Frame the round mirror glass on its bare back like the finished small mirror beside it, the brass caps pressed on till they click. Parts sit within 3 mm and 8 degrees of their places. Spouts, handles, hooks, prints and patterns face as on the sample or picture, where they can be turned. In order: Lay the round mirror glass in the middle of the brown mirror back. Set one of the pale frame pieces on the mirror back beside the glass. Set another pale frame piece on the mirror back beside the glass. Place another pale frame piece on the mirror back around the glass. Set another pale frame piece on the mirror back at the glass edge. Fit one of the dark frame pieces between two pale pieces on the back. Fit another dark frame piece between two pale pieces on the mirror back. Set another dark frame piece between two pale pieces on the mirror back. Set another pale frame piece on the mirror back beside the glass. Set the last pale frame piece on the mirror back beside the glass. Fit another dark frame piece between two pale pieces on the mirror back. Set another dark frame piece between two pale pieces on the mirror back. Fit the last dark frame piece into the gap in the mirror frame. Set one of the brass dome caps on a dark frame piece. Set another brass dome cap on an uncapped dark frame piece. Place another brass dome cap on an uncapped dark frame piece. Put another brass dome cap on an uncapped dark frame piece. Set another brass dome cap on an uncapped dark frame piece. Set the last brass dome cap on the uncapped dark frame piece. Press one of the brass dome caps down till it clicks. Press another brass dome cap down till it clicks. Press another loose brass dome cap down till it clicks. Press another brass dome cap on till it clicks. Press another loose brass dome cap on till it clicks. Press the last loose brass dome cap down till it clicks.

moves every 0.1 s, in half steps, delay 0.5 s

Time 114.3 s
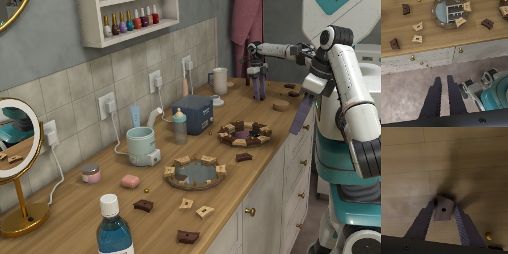C523 R583681750511599491565500576039e624614698 L563618500471594516549500587014e587602432

R500500500500500500492
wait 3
R500496500
R498478499
R495460497e498480496
R492458495500488500500
R491466492500476500500
R491478492502468501500
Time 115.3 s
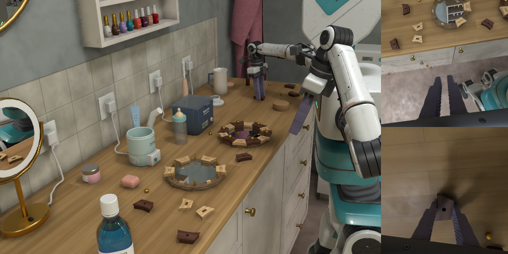C523 R584681750511599491565500576033e624614698 L563618500471594516549500587014e587602432

R492486495501466503500
R493490493499464502500
R493490493501462503500
R490490494501462503500
R488490493501464503500
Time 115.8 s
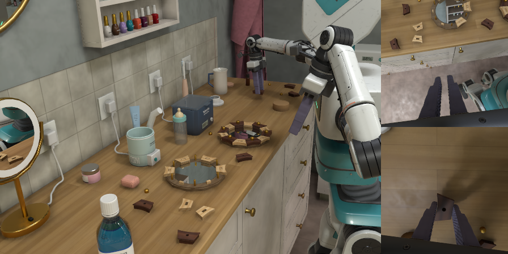C523 R582672749511599493556500583033e624610698 L563618500471594516549500587014e587602432

R488492490499464502500
R488492490499462502500
R489492488501462503500
R486492484501464503500
R484490480501464503500
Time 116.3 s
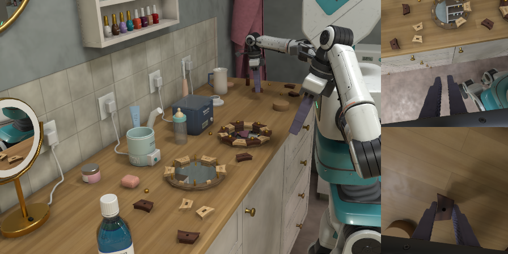C523 R579669747511599497524500597033e627609698 L563618500471594516549500587014e587602432

R481490474501464503500
R475494458499462502500
R468496442497462501500
R460496425497464501500e503496499
R456496416499464502500e500494500
